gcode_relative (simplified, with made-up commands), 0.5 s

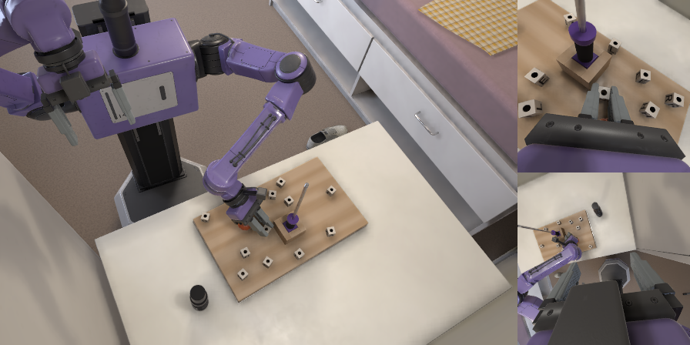R 427 -101 473, 38 10 -92, 2 -99 -10, 94. L 581 198 45, 59 42 -69, 57 -82 0, 20. Base. Camera 895 -52 1042, -42 27 -87, 41 91 8

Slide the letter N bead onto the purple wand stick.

T2 G91 G1 X-11.5 Y-7.8 Z59.7 A0.0 B0.0 C-2.4 S0.1
